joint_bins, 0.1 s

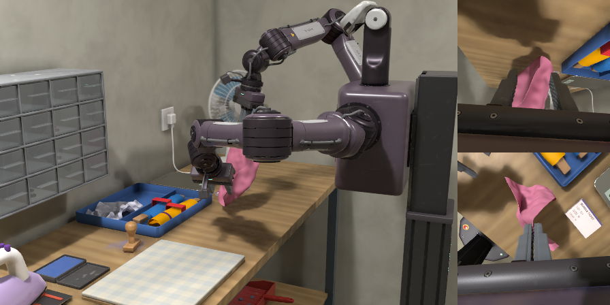R joints 147 18 -115 107 -63 40 -49, 442 -20 1086, 17 8 -98, 76 -65 7, 2. L joints 117 71 -122 119 -40 29 65, 446 140 940, 9 -71 -70, 99 12 0, 43. Torso joints 648. Base. Camera -156 1450 1405, 39 -89 -24, -92 -40 -1

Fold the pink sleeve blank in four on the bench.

128 128 128 128 128 128 128 0 125 124 128 124 131 132 126 101 128 128 128 128
